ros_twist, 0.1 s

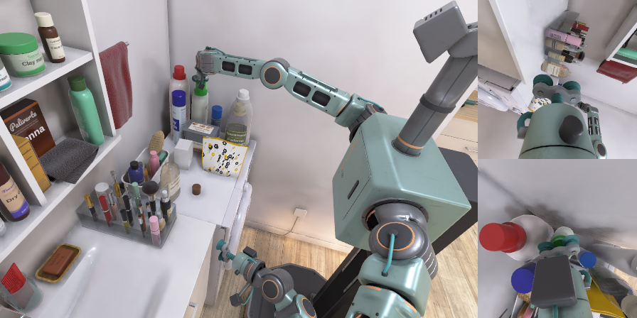R 763 -536 1164, 30 -59 -75, -87 -48 3, 40. L 439 198 1018, 87 -42 -26, 24 -11 97, 40. Camera 386 598 1736, 9 -75 -66, -97 -23 13

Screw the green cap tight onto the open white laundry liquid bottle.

right_twist: {linear: {x: -0.091, y: 0.247, z: 0.037}, angular: {x: 0.37, y: 0.41, z: 0.26}}
right_gripper: {position: 0.040}
left_twist: {linear: {x: 0.000, y: 0.000, z: 0.000}, angular: {x: 0.00, y: 0.00, z: 0.00}}
left_gripper: {position: 0.040}
